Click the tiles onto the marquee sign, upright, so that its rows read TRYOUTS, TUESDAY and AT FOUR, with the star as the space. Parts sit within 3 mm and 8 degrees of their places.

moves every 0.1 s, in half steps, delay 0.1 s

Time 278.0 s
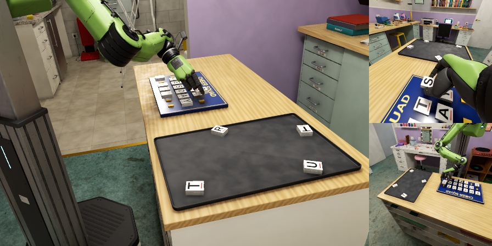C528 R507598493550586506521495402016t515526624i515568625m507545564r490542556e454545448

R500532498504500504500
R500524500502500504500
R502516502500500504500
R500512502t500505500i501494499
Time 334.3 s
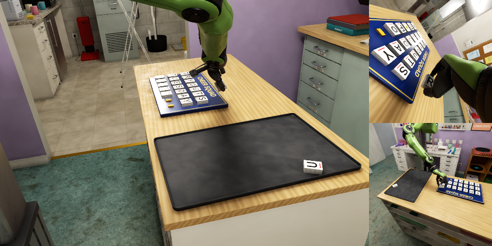C528 R524596497536590525490477597021t515523624i515572625m507545564r490542556e504516402

R478504521513570515500
R469504514511568519500
R458504508510566520500
R449506501506566522500
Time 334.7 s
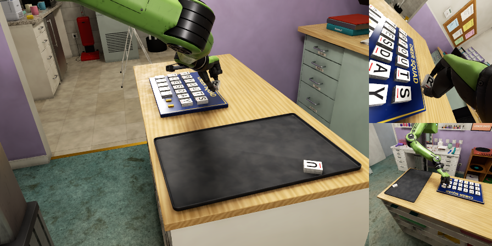C528 R519597499535592516535471589021t515523624i515572625m507545564r490542556e499527401

R441506492502566524500
R428506482499566524500t501518495m500500499r500501500
R417506473495566526500
R404506463488564526500
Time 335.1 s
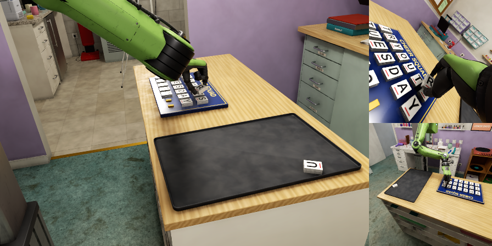C528 R501599496519598501582483555020t515523624i515572625m507545563r490543556e485545408

R399504457483560525500
R410496463484548521500
R431490474489534514500
R464492485492520507500
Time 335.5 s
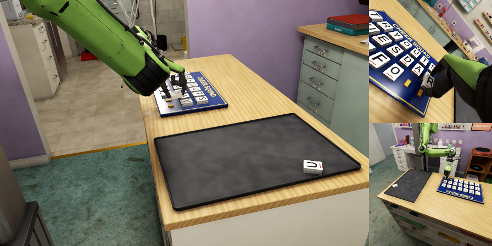C528 R483598489503599489597500526020t515523624i515572625m507545563r490543556e474553414

R489498494t500518496
hold
hold
hold
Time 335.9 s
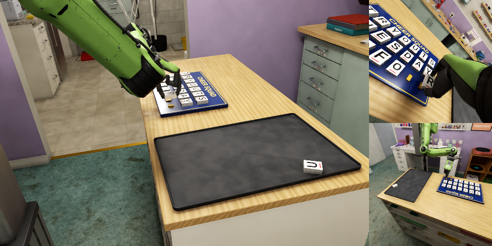C528 R480598487500599486598502520021t514523624i515572625m507545563r490543556e471554416

R497500500500500500500
R497508500502500501500
R498526499503500502500
R498534499503500502500
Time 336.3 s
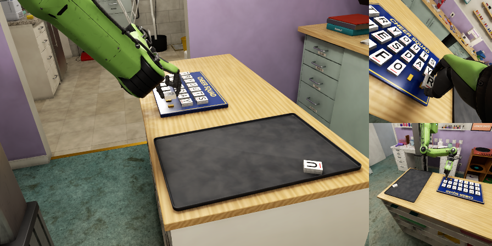C528 R480599488500599487598503520021t514523624i515572625m507545563r490543556e471554416

R500528500503500502500
R500520500
R500514500502500501500
R500512500t501509498i502491498
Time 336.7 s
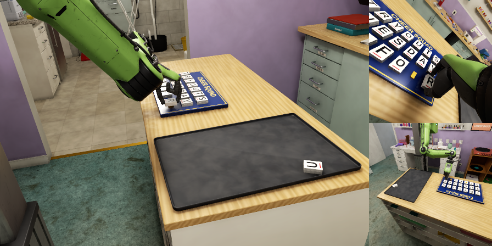C528 R480605488498599489598504520021t514523624i515572625m507545563r490543556e470555414

R500510500t501500500i500499500
R500508500t500498500i500501500
R500508500500500500500t500497500i500503500
R500504500t500497500i500503500
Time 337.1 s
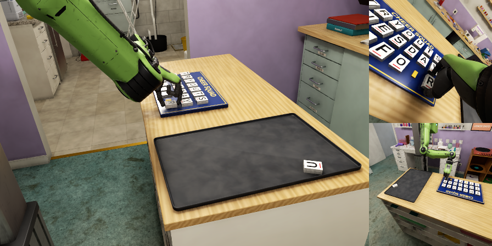C528 R480606488497599489598505520023t514521624i515574625m507545563r490543556e469556414

R500500500t500498500i500503500
R502494501i500503500
R502480501498500499500
R493474499i500504500
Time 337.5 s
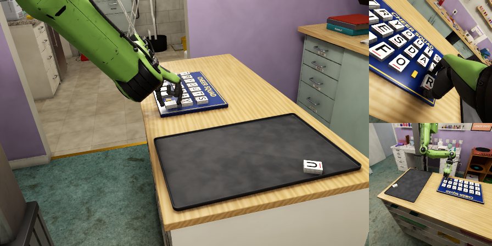C528 R480606488498599489598504520026t514519624i515575625m507545563r490543556e469556414

R481478495t500499500i500501500m500499502r500499502
R471488492500500503500t501499500i500499500m500499506r500499505
R466498491501500506500m500499508r500497506
R472510493498500506500m500499507r500498506
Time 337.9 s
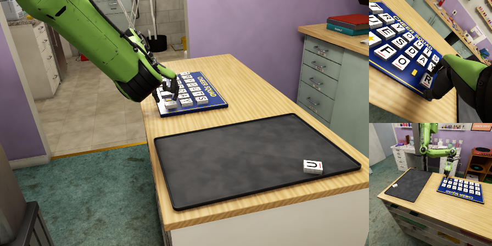C528 R476602487497599489598505521027t514518624i515577625m507543567r490542559e469556414

R484524495496500505500m500500505r500499505
R492530497496500505500m500500503
R495540494496500505500i501499501
R493544492494500505500i501498501
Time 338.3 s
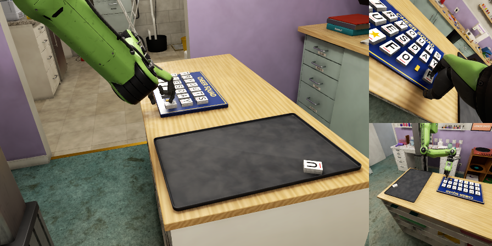C528 R473603486495599489598507521027t515518624i514577624m507543573r490540565e467557414

R492544494
R492532497495502504500i501498502
R496512499498502503500i501498502
R496490502499502502500
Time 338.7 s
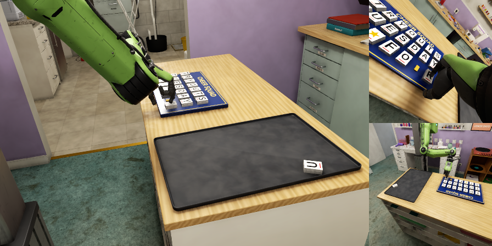C528 R474603486496599489598506521026t515518624i516575626m507543573r490540565e468557413

R492468504498500499500
R491460505i500501500
R493478502m500500501r500500501
R497494500500502500500i499501499
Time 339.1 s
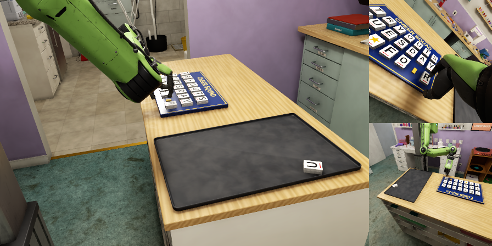C528 R473597486497599489598505521026t515518624i516575626m507543573r490540565e469556414

hold
hold
B500500496
B500500485
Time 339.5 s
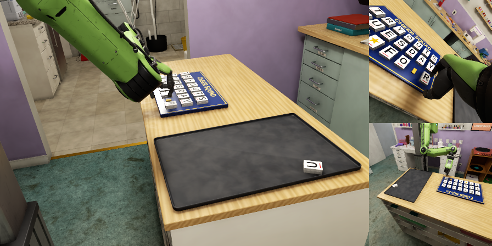C528 R473597486497599489598506520027t515518624i515576625m507543574r490540566e469556414

B500500469
B500500454
R504502498 B500500442
B500500434
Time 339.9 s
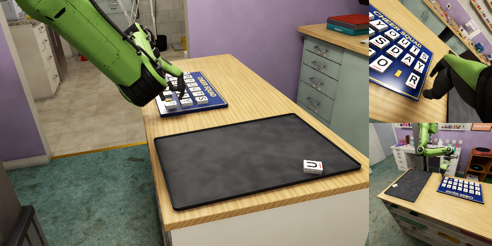C528 R488597474495599489600506508027t515518624i515576625m507543574r490540566e474556404

B500500430
B500500430
B500500433
B500500440
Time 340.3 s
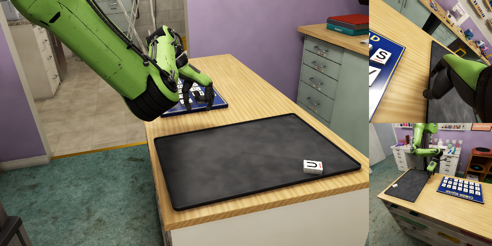C528 R506597454493599490599505489027t515518624i515576625m507543574r490540566e479556389

B500500452
B500500466
B499500482
R498498502
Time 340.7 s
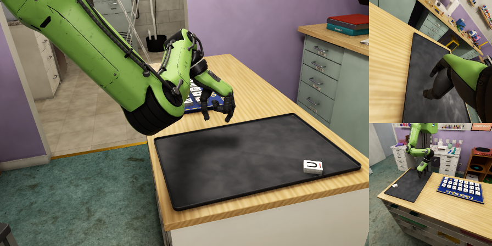C528 R517597438492599491597506476027t515518624i515576625m507543574r490540566e482556375

R498498502
hold
hold
hold
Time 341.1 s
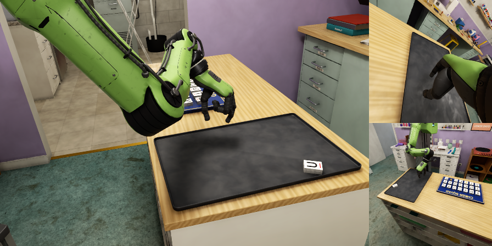C528 R517597437492599491597506476027t515518624i515576625m507543574r490540566e482556374

hold
R534506485490500498500t500498500i500502500
R568514470480500496500
R584510463479500495500
R585502459480502496500
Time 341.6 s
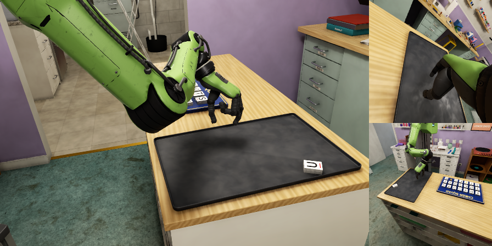C528 R524599434493599484597503476028t515517624i515577625m507543574r490540566e485554375

R583496457480502496500
R578494452480502496500
R576494445480504498500
R573496438480504500500
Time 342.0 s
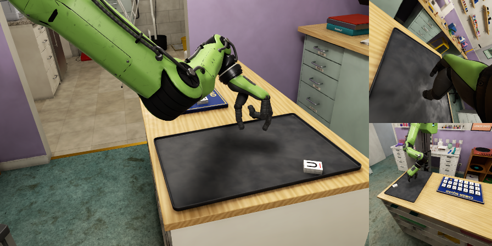C528 R543599423496595468597496474029t515516624i515578625m507543574r490540566e493547376

R568498435480504500500
R563498430479506502500
R555498426479506502500
R550498423481506504500
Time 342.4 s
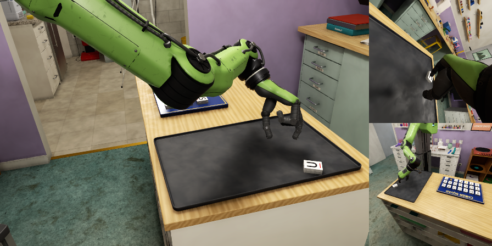C528 R556598410493589456596493472029t515516624i515578625m507543574r490540566e496543376

R545502418480508506500
R538502422482508506500
R521500449489504504500
R506498481496500501500
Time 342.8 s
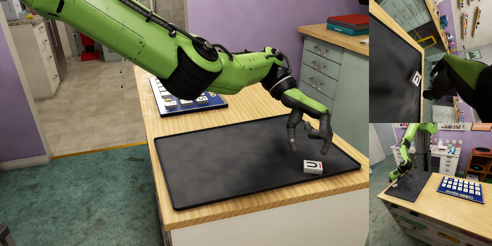C528 R567598391486581443594493467029t515516624i515578625m507543574r490540566e500539376

hold
hold
hold
hold
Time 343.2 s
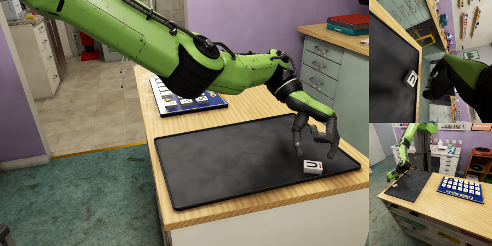C528 R567598390486580442594493467029t515516624i515578625m507543574r490540566e500539375

hold
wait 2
R506512511506498501500
R511524523511496505500
R511530525513496505500
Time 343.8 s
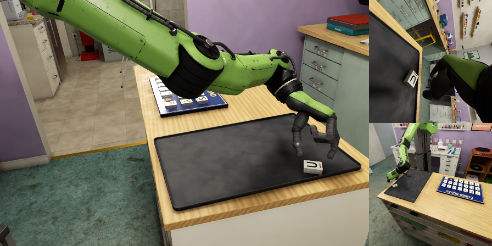C528 R568600392486582444595494468029t515516624i515578625m507543574r490540566e500539378

R508530518512496503500
R504530509
R500528502506498501500t500505500i500496500
R500524500506498501500i500495500
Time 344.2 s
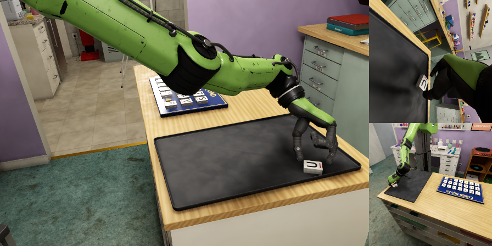C528 R569606395485585449595498470029t515516624i515578625m507543574r490540566e499539381

R500520500t500505500
Rt500504500i500495500
R500504500t501500500i500499500
Rt501506499i501493499m500500499r500500499
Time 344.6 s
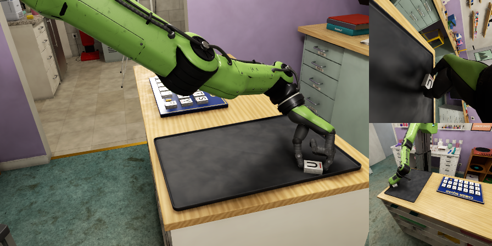C528 R569610395485586452596500471023t514521624i514573625m507543574r490540566e498540382

R500500500t502513497i502487497m500500497r500500497
R500492500t501517496i502484496
R500484500498502500500m500500497r500500497
R500470500494502499500t501517496i502483496m500500497r500500497
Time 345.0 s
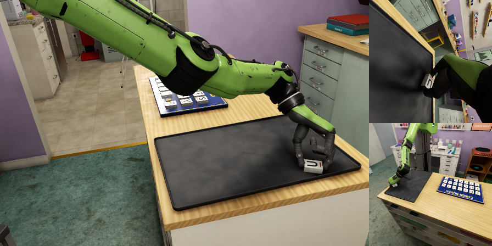C528 R569609395485586451596500471020t515522624i515572625m507543572r490540564e498540382

R498460502492502498500m500500497
R500452502493502496500m500500497r500500497
R500452502492502498500
R498468500m500500497r500501497
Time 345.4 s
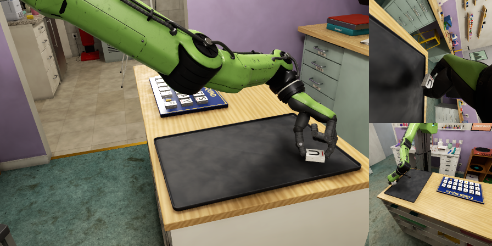C528 R569599396486583447595496469020t515522624i515572625m507543568r490540560e500538379

hold
Rm500500497r500501498
R500500500500500500500
Rm500501498r500501498
hold
B500500502
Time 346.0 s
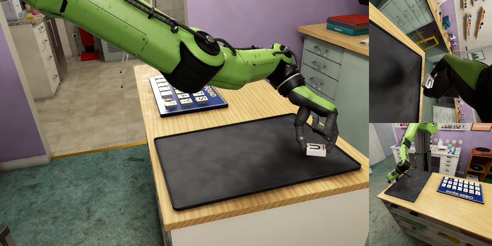C528 R569598395486583446595496469020t515522624i515572625m507544564r490542556e501538379

B500500509
B500500519
B500500529
R497498503 B500500538
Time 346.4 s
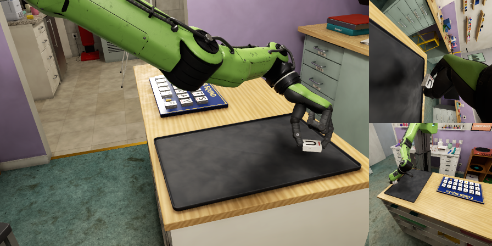C528 R568598402488583446596496472021t515522624i515572625m507544563r490542556e500538382

B500500547
B500500555
B500500562
B500500568
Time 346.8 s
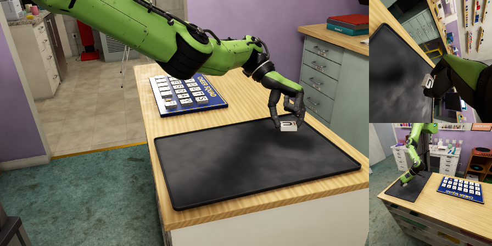C528 R560598428496583444599496487021t515522624i515572625m507544563r490542556e497538397

B500500573
R499498502 B500500577
B500500580
R497500501 B500500582
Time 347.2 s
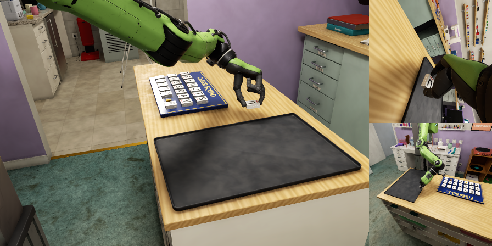C528 R542598465508583445600496509021t515522624i515572625m507544563r490542556e487538420

R497500500 B500500582
B500500580
B500500578
B500500575
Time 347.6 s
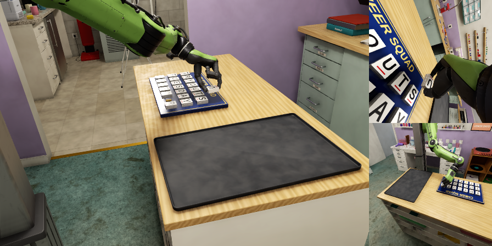C528 R513598499521583448594496533021t515522624i515572625m507544563r490542556e471538442

B500500571
B500500565
R502500499 B501500558
B501500550
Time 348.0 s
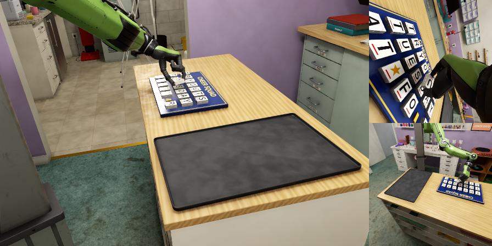C528 R480598524532583454585496553021t515522624i515572625m507544563r490542556e449538461

B500500541
B499500532
R502500499 B500500523
B500500513
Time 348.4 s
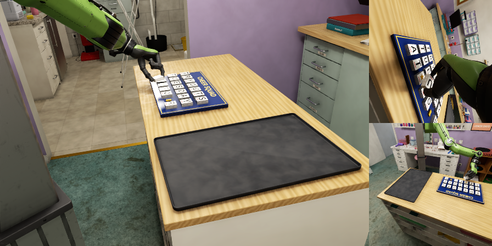C528 R464598532537583458579496561021t515522624i515572625m507544563r490542556e440538466

R503500501
hold
hold
hold
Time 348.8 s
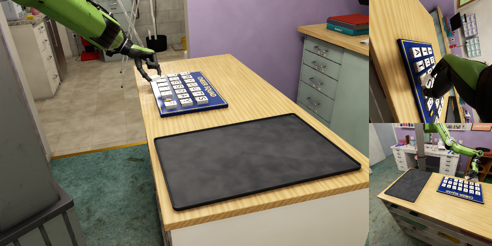C528 R462598533537583458578496562021t515522624i515572625m507544563r490542556e438538467

hold
R524498517503486497500
R550498536507468495500
R572498554507450491500
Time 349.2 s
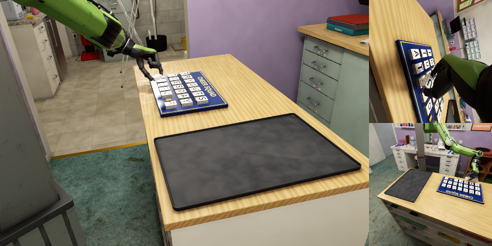C528 R466597536541583462573494568021t515522624i515572625m507544563r490542556e439537467

R581498561508436486500
R574496559505428485500
R561498552502426484500
R546498540498426484500
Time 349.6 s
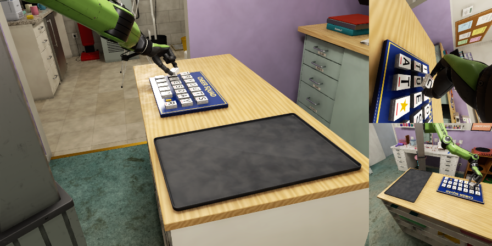C528 R483597549560579489534486593021t515522624i515572625m507544563r490542556e449533463

R533498530496426484500
R520500518494426485500
R511500506492426486500
R499500498491426487500
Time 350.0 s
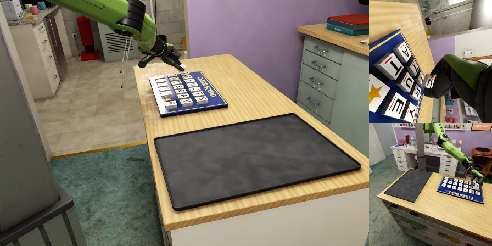C528 R489597556566572522479489597021t515522624i515572625m507544563r490542556e459528459

R490502491489426489500
R481502479488426492500
R475498469489428494500
R475498456487428494500
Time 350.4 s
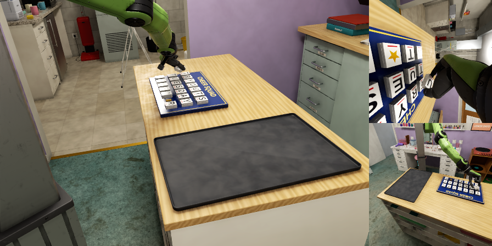C528 R486597554552570549431500572021t515522624i515572625m507544563r490542556e466522456

R473496442486428497500
R472498423483428500500
R474500405481428505500
R480500388479432508500
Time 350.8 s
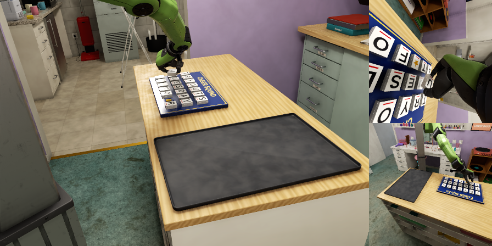C528 R480597541523575562404508526021t515522624i515572625m507544563r490542556e471515454

R490502373476438511500
R500502365476448516500
R507498367477458518500
R508498388480470516500
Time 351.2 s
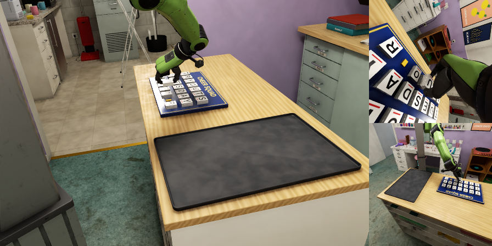C528 R478598511488586550402498480021t515522624i515572625m507544563r490542556e476511449

R506498414485480512500
R501498452490490508500
hold
hold
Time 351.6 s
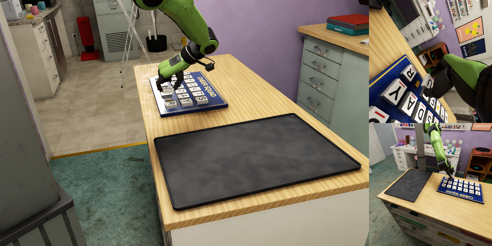C528 R478597499478588543405490471021t515522624i515572625m507544563r490542556e477510447

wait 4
R498500501
hold
hold
hold
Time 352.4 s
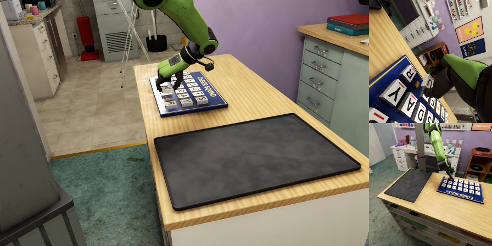C528 R478598499478588542405490471021t515522624i515572625m507544563r490542556e477510447

R500516500499504492500
R499534498498510488500
R499534496501510491500t500516496m500501499r500501500
R499524498507506495500
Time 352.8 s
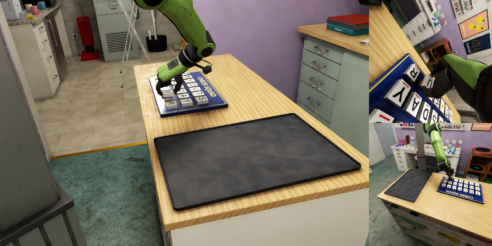C528 R478602499485589542403495476021t515522624i515572625m507544563r490542556e478510446

R499518498507502497500
R499514498506502498500t501512498i502487498
R499510498504502499500t501504499i501496499
R500510500504502499500t501499500i500501500
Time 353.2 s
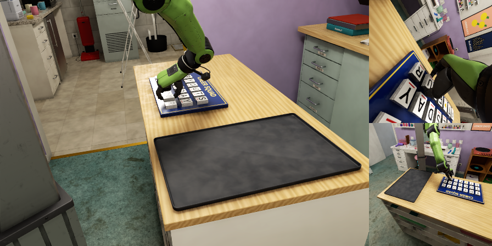C528 R478606499488587547402498478021t514522624i515572625m507545562r490543556e478512444

Rt500498500i499502500
R500502500502500499500t500498500i500502500
hold
R500498500
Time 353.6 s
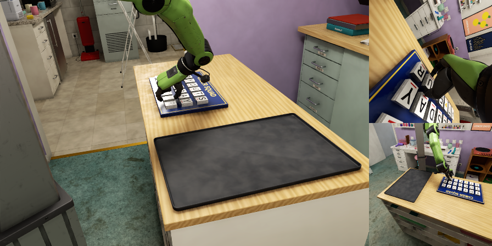C528 R478607499489587549402499478024t514521624i515575625m507545562r490543556e478513443

R501486502494498502500t500497500
R503474501490496502500
R511476502496494500500t500497500
R521486505503496497500m500499504r500498503
